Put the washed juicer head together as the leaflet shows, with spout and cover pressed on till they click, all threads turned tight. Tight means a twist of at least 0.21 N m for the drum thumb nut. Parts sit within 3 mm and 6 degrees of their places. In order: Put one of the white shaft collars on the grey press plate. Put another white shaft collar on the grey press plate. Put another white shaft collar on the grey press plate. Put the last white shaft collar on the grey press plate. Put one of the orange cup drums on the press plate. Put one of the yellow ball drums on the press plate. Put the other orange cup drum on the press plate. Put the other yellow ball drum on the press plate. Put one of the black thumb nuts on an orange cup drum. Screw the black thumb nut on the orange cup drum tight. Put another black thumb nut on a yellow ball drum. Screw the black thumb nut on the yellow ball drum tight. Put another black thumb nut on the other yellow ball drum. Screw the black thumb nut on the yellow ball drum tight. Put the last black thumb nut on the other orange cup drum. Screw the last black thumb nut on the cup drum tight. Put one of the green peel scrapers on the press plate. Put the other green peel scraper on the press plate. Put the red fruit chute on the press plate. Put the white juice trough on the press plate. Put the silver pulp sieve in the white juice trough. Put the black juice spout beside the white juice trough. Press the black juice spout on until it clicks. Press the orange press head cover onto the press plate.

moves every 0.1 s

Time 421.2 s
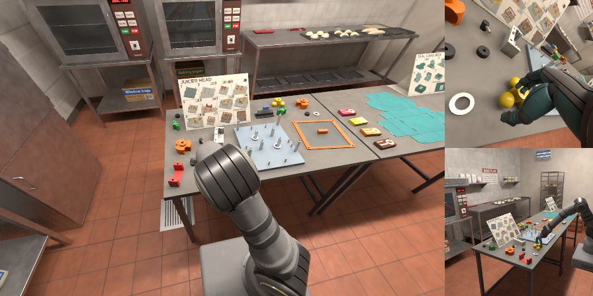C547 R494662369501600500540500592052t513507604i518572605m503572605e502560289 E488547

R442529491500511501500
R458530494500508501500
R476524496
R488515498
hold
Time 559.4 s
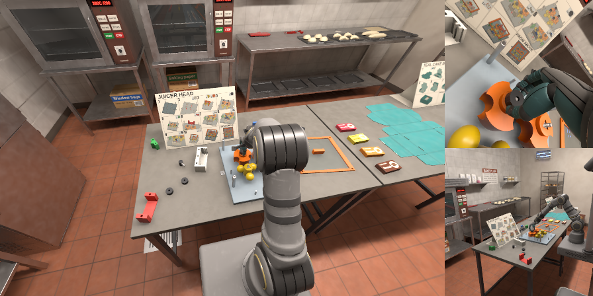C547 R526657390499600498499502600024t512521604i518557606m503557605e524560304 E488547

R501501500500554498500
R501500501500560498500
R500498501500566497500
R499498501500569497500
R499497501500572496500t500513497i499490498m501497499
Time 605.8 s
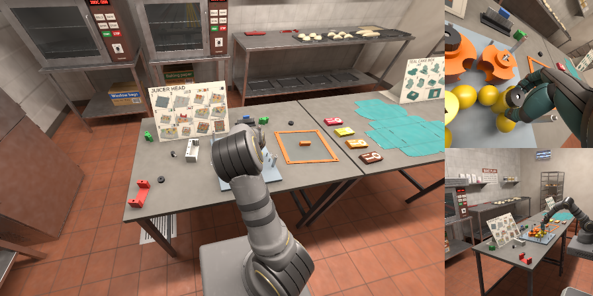C547 R541658388499600498549503587036t511516604i517565605m503563605e511565305 E488547

R498495502502453500500e582478495
R499494502502457500500i500497500e577489495
R500494502501455500500i500496500e572498496
R500495502501450500500m501498500e570506498
R500496502501444501500e564514502
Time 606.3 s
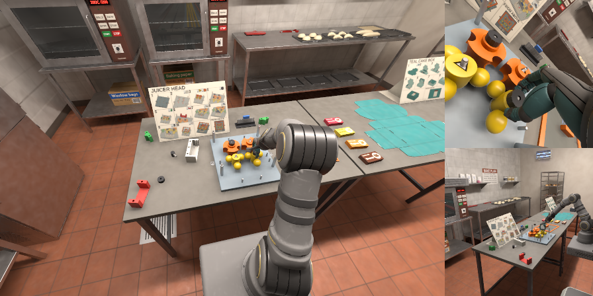C547 R541657388501600498488502599035t512516604i517563605m503563605e541560303 E488547

R500497502501437502500e556522509
R501497501501430503500m500501500
R501498501501426503500i500501500
R502500500500424502500t501503500i500496500m500497500
R502501499500424501500t501501500i500494500m500495500
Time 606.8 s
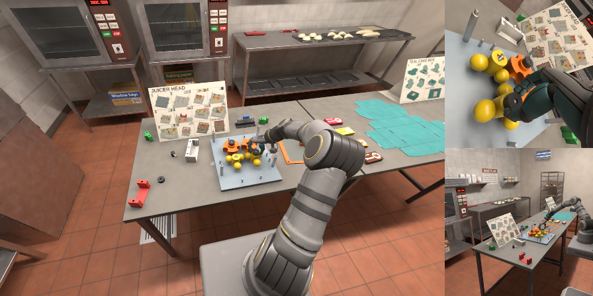C547 R540656389501600500414500551034t513515604i517562605m504563605e558571310 E488547

R502502498499429500500t500500501
R503502498499450500500t500499500i500495500m500495500
R502502498498471500500i500499500m500495500
Rt500502499i500498499m499500500
R501500499499501500500t500507499i500495498m500500499
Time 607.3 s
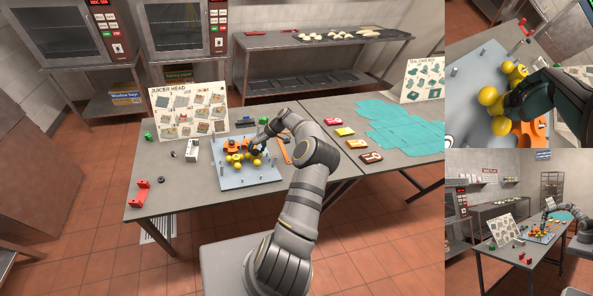C547 R541656388500600500401500489029t513516604i517557606m504556605e559586320 E488547

R500500500500524500500t500512498i500492498m500499499
R500500500500547500500t501512498i500491498m500497499
R500499500500564500500
R500499500500572500500t501511498i499491498m500497499
R500500500500575500500t502512498i499491498
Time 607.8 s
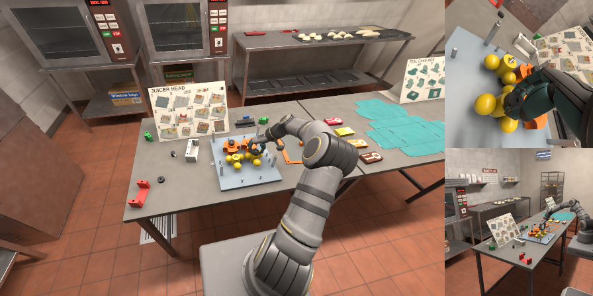C547 R541657388500600499410500544025t512518604i518555605m503556605e559573311 E488547

R501500500500575500500t502514497i499491497
R501500500500571499500t503515497i499490497m500497499
R501501499500566499500m500496499
R501500499501559499500
R501500499501551500500
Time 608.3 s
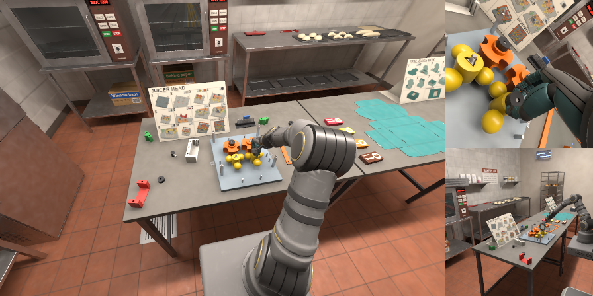C547 R541657388500600498482502598023t512520604i518556605m503557605e543560303 E488547

R501500500501545500500e429499501
R501501500500542500500
R501501500500545499500e416519502
R501500500499551498500
R501500500499558497500
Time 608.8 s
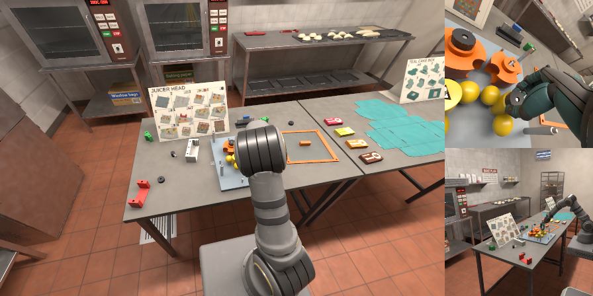C547 R541657389497600499543502590023t513521604i518556605m503557605e515563304 E488547

R501499500500565497500
R500498500500570497500e434571512
R500498500500573497500
R499499500499575497500t499512497i499488497
R499499499499575497500
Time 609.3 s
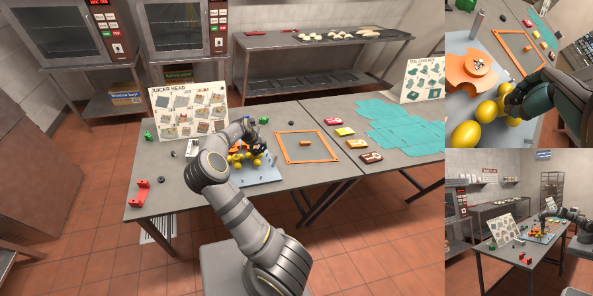C547 R542656389498600500598502519023t514520604i518556605m503556605e491588310 E488547

R499499499499576498500
R500499498499576499500
R499500498499567499500
R499499498499546500500
hold
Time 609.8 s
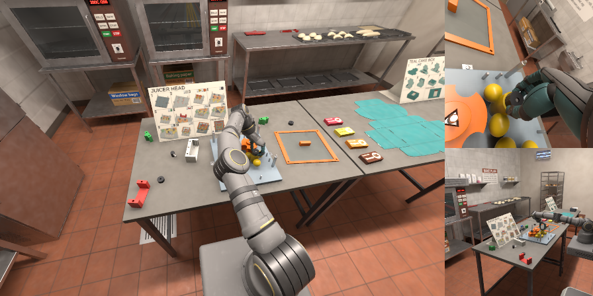C547 R542657389501600500574500432023t512521604i518556606m503557605e508603327 E488547

hold
hold
R498499499
hold
Rt502507499i499493498m500496499
Rt500501500i500499500m500499500
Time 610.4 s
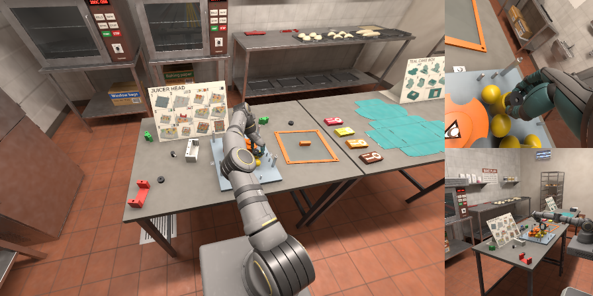C547 R542657388500600500568500426024t512520604i518556606m503557605e512605328 E488547

R498500499t500499500i500501500m500501500
Rt500499500i500502500m500502500
R499500500t500498500i500502500m500503500
Rt499498500i500502500m500503500
Rt500496500i499506499m500504500
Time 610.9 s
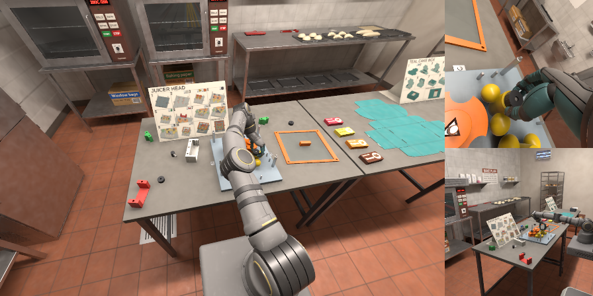C547 R541657388500600500568500426030t512517605i518560606m503561606e512604328 E488547

R500499500500500500500t500498500i499506499
Ri499504499
Ri500501500
R501500500500492500500i500499500
R501500500500472500500
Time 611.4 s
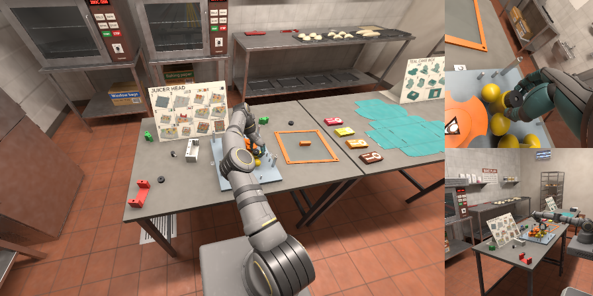C547 R541657389500600500570500429035t512515604i518564605m503563606e511604328 E488547

R500500500500452500500i500499500
R499499500500438500500e441471458
R500499499500431499500
R500499498500429499500
R501499498500428499500
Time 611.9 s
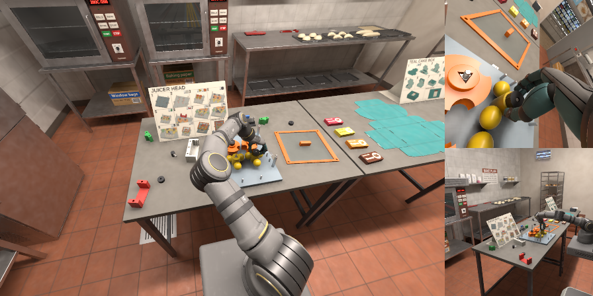C547 R541657389499600500600501494035t512515604i518563605m503563606e493593314 E488547

R500499498500428499500
R500500498500429499500
R500502498500429499500
R500501498501432500500
R499499500501440500500
